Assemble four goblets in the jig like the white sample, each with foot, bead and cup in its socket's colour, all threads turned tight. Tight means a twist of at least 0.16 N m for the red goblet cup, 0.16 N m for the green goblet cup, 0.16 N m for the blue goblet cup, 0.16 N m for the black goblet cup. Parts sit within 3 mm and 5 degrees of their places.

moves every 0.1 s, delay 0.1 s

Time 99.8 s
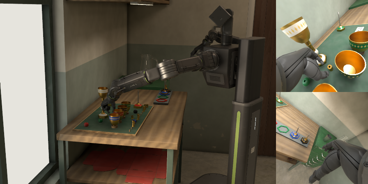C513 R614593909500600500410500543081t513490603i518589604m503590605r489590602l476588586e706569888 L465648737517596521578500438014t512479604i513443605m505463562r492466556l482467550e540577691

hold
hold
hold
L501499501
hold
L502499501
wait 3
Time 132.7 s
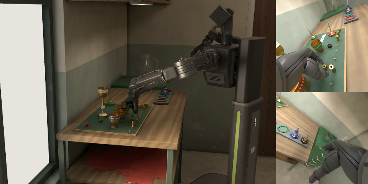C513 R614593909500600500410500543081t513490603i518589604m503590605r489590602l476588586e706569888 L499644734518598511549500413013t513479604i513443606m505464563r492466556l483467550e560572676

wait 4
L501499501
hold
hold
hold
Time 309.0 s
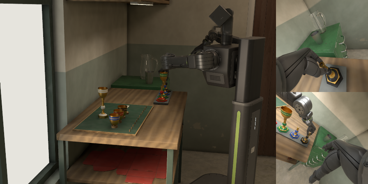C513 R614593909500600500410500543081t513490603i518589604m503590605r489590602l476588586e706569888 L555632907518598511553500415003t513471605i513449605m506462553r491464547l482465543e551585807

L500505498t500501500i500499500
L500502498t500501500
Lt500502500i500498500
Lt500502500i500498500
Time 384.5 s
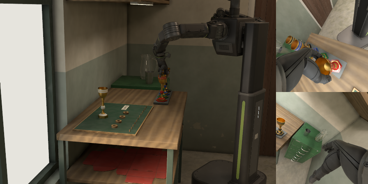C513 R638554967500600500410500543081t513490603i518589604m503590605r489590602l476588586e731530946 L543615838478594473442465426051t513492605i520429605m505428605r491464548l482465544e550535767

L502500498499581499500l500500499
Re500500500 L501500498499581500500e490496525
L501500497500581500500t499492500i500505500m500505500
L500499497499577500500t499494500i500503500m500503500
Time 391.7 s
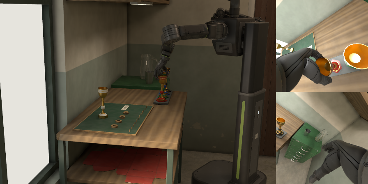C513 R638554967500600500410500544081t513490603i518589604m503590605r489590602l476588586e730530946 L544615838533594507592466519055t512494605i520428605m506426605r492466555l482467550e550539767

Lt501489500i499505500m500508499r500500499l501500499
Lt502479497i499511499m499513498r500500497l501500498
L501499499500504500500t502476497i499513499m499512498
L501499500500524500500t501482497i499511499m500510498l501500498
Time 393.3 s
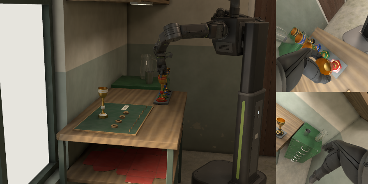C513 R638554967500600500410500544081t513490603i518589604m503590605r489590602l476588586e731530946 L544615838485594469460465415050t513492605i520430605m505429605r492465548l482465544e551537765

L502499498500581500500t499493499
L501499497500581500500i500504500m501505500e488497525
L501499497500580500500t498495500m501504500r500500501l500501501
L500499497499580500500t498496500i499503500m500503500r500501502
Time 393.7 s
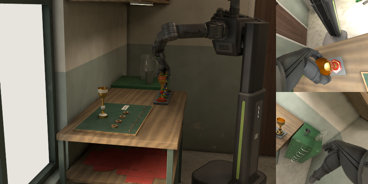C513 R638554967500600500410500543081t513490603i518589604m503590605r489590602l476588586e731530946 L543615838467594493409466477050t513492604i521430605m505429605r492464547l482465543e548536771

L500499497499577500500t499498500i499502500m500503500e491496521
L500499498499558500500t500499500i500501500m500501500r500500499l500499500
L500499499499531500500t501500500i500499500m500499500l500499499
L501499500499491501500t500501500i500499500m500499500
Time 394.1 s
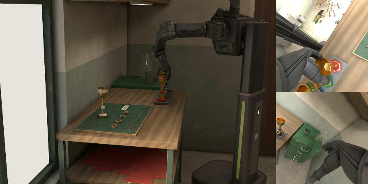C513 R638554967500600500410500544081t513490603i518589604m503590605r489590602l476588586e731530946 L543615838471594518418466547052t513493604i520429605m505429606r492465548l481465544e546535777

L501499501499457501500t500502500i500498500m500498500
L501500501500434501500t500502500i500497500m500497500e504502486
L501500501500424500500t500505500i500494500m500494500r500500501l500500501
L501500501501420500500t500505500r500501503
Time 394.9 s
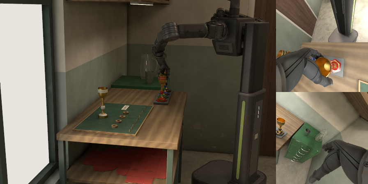C513 R638554967500600500410500543081t513490603i518589604m503590605r489590602l476588586e731530946 L543615838473594478426465443065t513499604i521422605m505422606r492466551l482466546e549536770

L498499501501419500500e508500483
L498499500501419500500r500500501l500500501
L499499500501419500500
L499499499501419500500
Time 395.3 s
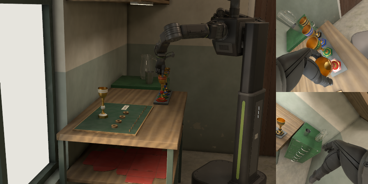C513 R638554967500600500410500543081t513490603i518589604m503590605r489590602l476588586e731530946 L543615838499593465498464407065t513500604i520422605m505422606r492466555l482467549e552536764

L499499499501419501500
L498499498501419501500e497503506
L499500498501419501500t500497500i500503500m500502500
L499499498501419501500t500495500i500505500m500505500
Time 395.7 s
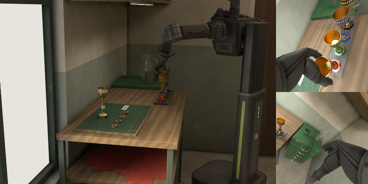C513 R638554967500600500410500543081t513490603i518589604m503590605r489590602l476588586e730530946 L544615838529594480577465447065t513500604i520422605m505422606r492466555l482467550e553538763

L500500498500423501500t500495500i500505500e489502520
L500499498500443501500t500495500i500505500m500505500
Lt500496500i500502500m500502499
Lt500487500i500506500m500506499r500500499l501500499
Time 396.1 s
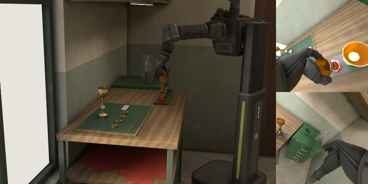C513 R638554967500600500410500544081t513490603i518589604m503590605r489590602l476588586e731530946 L544615838534594506593466516054t513494604i520428605m505428606r492466555l482467550e550538767

Lt501478498i499510500m500510498r500500497l501500498
Li499511499
Lt502482497i499512499m499512498l500500498
L501500500500513500500t502486498i499510499m499510498r500500498l500500498
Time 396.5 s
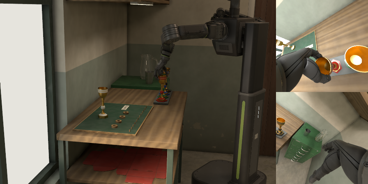C513 R638554967500600500410500544081t513490603i518589604m503590605r489590602l476588586e731531946 L544615838533594508592466521050t512490605i520428605m506428605r492466553l483467548e550538768

L501500501500536500500t501488499i500508500m499508499r500500498
L502500501500558499500t500490499i500506500m500506499r500500498l500500498
L502500501500572500500t499492500i500505500m500505500r500500498e508497485
L502500501500578500500t499493500m500504500r500500498l500499498
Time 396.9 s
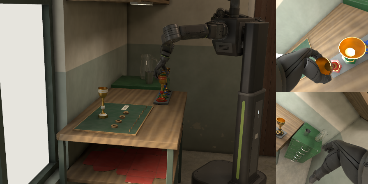C513 R638554967500600500410500543081t513490603i518589604m503590605r489590602l476588586e731531946 L544615838534594494593466485050t514491605i520428605m505428605r492466551l482467546e551538766

L502500501501580500500t499494500i500505500m500505500r500499498
L502500500501581500500t499491499i500506500
L502500500501581500500t499489499i500507500m500506499l500499499e499496500
L502500499501580500500t500488499m500507499r499499499
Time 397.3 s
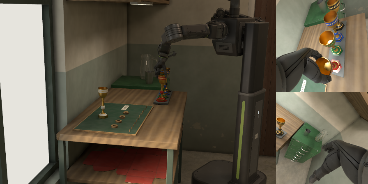C513 R638554967500600500410500544081t513490603i518589604m503590605r489590602l476588586e731530946 L544615838518594470548465420051t513492605i520429605m505428605r492465548l482466544e553537762

L503500499500580500500t500489499
L502500499500580500500t500490499m500506500
L502500498500581499500t499491500i500506500m500505500r500499499
L502500498500581499500e488497522
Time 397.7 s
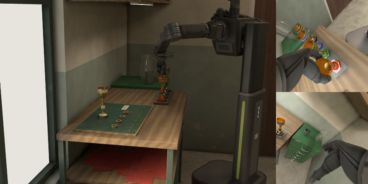C513 R638554967500600500410500544081t513490603i518589604m503590605r489590602l476588586e731530946 L544615838488594467469465411051t513492605i520429605m505428605r491464548l482465543e552536764

L502500497500581499500t499492500
L502500497500580500500t500491499
L501500497500580500500t500488499i500507500m500507499e489497524
L500500497500580500500t500486499i500508500
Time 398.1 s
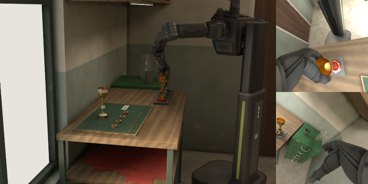C513 R638554967500600500410500544081t513490603i518589604m503590605r489590602l476588586e731530946 L543615838469594485416466458051t513492605i520429605m505429605r491464547l482465543e548536771

L500500497500581500500t500488499i500507500
Re499500500 L499500498500568500500t500494500i500504500m500503500e493496518
L500500499500546501500t500501500i499500500m499500500
L500500499499513501500t500501500i500499500m500499500
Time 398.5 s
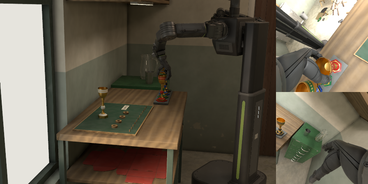C513 R638554967500600500410500543081t513490603i518589604m503590605r489590602l476588586e731530946 L543615838470594516416466542051t513492605i520429605m505429605r491464547l482465543e546535777

L500499499499477501500t500501500i500498500m500498500
L501500500500451500500t499502500i500498500m500498500
L501500501500436500500t500503500i500497500m500497500e505502486
L501500501500431500500t500505500i500496500m500495500r500502502l500500501
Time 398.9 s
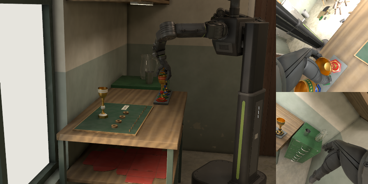C513 R638554967500600500410500543081t513490603i518589604m503590605r489590602l476588586e731530946 L543615838467594509409466524056t513495605i520426605m505426605r491464547l482465543e546535777

L501499501500429500500m500496500r500501503l501502503
L501499501501429500500i500498500r500502505l501502504
L500499501501429500500r500501504l500501502e509501479
L500499502501429500500l500500501
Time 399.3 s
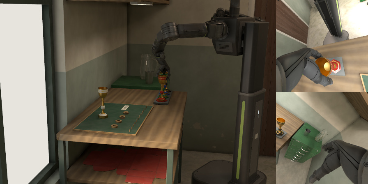C513 R638554967500600500410500544081t513490603i518589604m503590605r489590602l476588586e731530946 L543615838470594483418465455064t513499605i520423606m505422605r492466551l482467546e548536772

L499499501501429500500r500500502l500500501
L499499501501429500500
L499500501501429500500r500500502l500500501
L499500500501428500500t500496500i500504500m500505500r500500502l500500503e506501489
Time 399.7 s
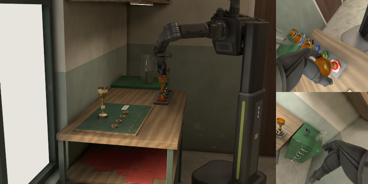C513 R638554967500600500410500543081t513490603i518589604m503590605r489590602l476588586e731530946 L543615838490594466474465410064t513499605i520422606m505422605r492466554l482467548e551536766

L499499500501428500500
L499499500501440500500t500496500i500504500m500505500
L500499500501461500500t500496500i500504500m500505500
Lt500496500i500499500m500501500
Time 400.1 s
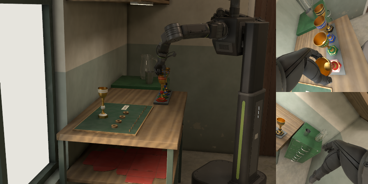C513 R638554967500600500410500543081t513490603i518589604m503590605r489590602l476588586e731530946 L544615838515594469540465415056t513495605i520426605m505426605r492466555l482467550e553537763

Li500501500m500502500
Lt501486499i500506500m500508499r500500498l501500498
Lt502476496i499513499m500514497
L501500499500504500500t502475496i499513499m500515497r500500497l501500498
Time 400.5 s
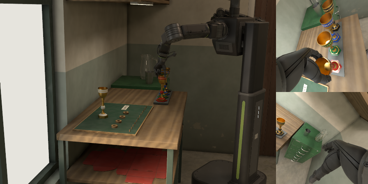C513 R638554967500600500410500544081t513490603i518589604m503590605r489590602l476588586e731530946 L544615838518594471549466420051t513491605i520428606m505427605r492466554l482467549e553537762

L502500499500524500500t501478496i499514499m500516497l500500498
L502500499500546500500t500484498i499511499m500512498r500500498
Re499500500 L503500499500565500500t500488499i499508500m500509499r500500498l500500498e495496508
L503499499500573500500m500511499r500500498
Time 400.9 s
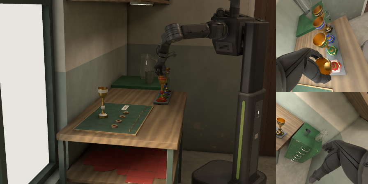C513 R638554967500600500410500543081t513490603i518589604m503590605r489590602l476588586e731530946 L544615838509594467525466409050t513491605i520429605m505428605r492466552l482467547e553537762

L502499498500577500500t500483498i499510499m500512498r500500498l501499498
L502499498500578500500t500480497i499512499m500513498r500500498
L502500498500578500500t500478496m500514497r500500498l500500498e488497521
L502499498500577500500r500499498l500500498
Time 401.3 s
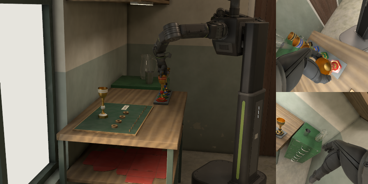C513 R638554967500600500410500544081t513490603i518589604m503590605r489590602l476588586e731530946 L544615838482594471450466421050t513491605i519429605m504429605r492466549l483466545e551536766

L501499498500569500500t500480497
L501499498500559500500
L500499498500547500500t500482498i500511499m501512498r500499499l500499499e493498515
L500499498500537501500t498483498i500510499
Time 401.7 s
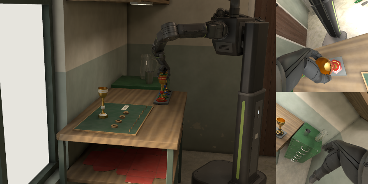C513 R638554967500600500410500544081t513490603i518589604m503590605r489590602l476588586e731530946 L543615838468594489411466469049t514490605i519429605m504429605r492466548l482466543e548536772

L500499498499524501500t496483498m501511498
Lr499499500
Lt494483497m501511498
hold
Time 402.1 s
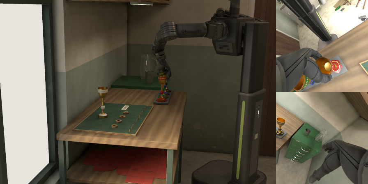C513 R638554967500600500410500544081t513490603i518589604m503590605r489590602l476588586e731530946 L543615838466594500406466499049t516491605i519429605m504429605r492464547l482465542e547535774

Lt493483497
hold
L501499499500504501500
L501499499500510501500t492483497
L500499499500512501500
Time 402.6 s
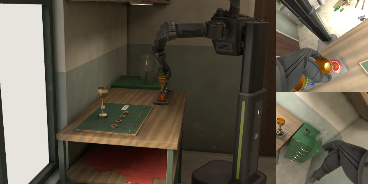C513 R638554967500600500410500543081t513490603i518589604m503590605r489590602l476588586e731530946 L543615838466594501406466501049t516491604i519429605m504429605r491464547l482465542e547535775

Lt491484497
hold
hold
hold
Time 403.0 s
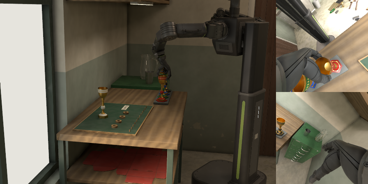C513 R638554967500600500410500543081t513490603i518589604m503590605r489590602l476588586e731530946 L543615838466594504406466508049t514491604i519429605m504429605r491464547l482465542e547535775

L501499499499500500500t494488499i501508500m501508499
L501499500499499501500t498496500i500503500m501503500
L501499500500497501500t500501500i500499500m500499500
L500498500500495501500i500499500m500499500
L500493499500489500500t500501500i500498500m500498500
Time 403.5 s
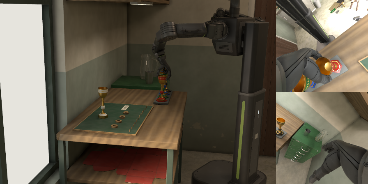C513 R638554967500600500410500543081t513490603i518589604m503590605r489590602l476588586e731530946 L543615838466594503406466507053t514492605i519427605m505428605r491464547l482465542e547535775

L501486500500479500500t500502500i500498500m500498500
Re499500500 L501478500500461500500t500507500i500495500m500495500r500501501l500500501e506493486
L501474501500445500500t500509500i500492500m500491500r500501504l500501501e509493480
L500474503500435500500t499507500i501495500m500493500r500501503l500501503e510493479
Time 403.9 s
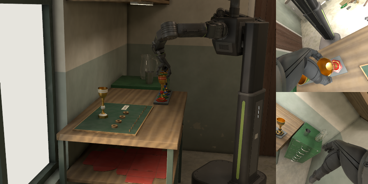C513 R638554967500600500410500543081t513490603i518589604m503590605r489590602l476588586e731530946 L543611838466594493408466482061t514497605i519423605m505423606r491465548l482465543e548534773

L501477506500432500500m500498500r500501506l501502504e509497482
L501483511500433500500l501501505e506497489
L502488516501433500500e503497495
L502493521501431500500m501501500r500500502l500500502
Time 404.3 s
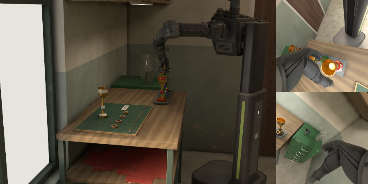C513 R638554967500600500410500543081t513490603i518589604m503590605r489590602l476588586e731530946 L544604840479594472444465425071t513502605i520419605m505419606r491466554l482467548e550533767

L503496525501428500500l500500501
L504498527501426500500l500500501
L504499529501425500500e489495524
L504500529501425500500e487495530
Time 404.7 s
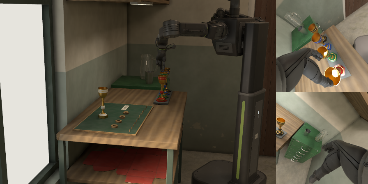C513 R638554967500600500410500544081t513490603i518589604m503590605r489590602l476588586e731530946 L545603847505593465513465407070t513502605i520419605m506419606r491466556l482467550e550532769

L503500528501425500500e487495535
L503501526501426501500e487498539
L503503523501427501500e488500540
L503506518501431501500e490495542
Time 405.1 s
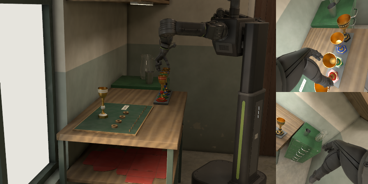C513 R638554967500600500410500544081t513490603i518589604m503590605r489590602l476588586e731531946 L547603856529593479577464446070t513502605i520419605m506419606r491466556l482467550e546530779

L503512512501434501500t500497500i500503500m500502500e492492542
L502519505500439501500t500496501e494490540
L501524501500446501500t500486501i500507501m500506500r500500498l500500499e495493534
L500525499500462501500t500497500i500504500m500504500r501500500l501500500
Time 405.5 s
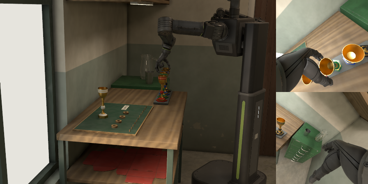C513 R638554967500600500410500544081t513490603i518589604m503590605r489590602l476588586e730531946 L548607861535594504593465510065t513499605i520422605m506421606r491466556l482467550e543529791

L500522498t500495499i500504500m499500500l500500501
L500515498t500502499i500503500m500498500r500500501l500500501
Lt500499500i500504500
Lt500493500m500505499
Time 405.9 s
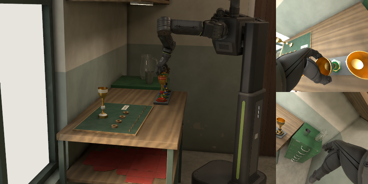C513 R638554967500600500410500544081t513490603i518589604m503590605r489590602l476588586e731530945 L548614861532594512588466533057t513494605i520427606m505422606r492466555l482467550e542529798

Lt501478497i499510499m500513498r500500498l500500498
L501500499t502466492i499516498m499518497l501500498
Lt502470493i499517498m500514498r500500497
Lt501475495i499516498l501499498
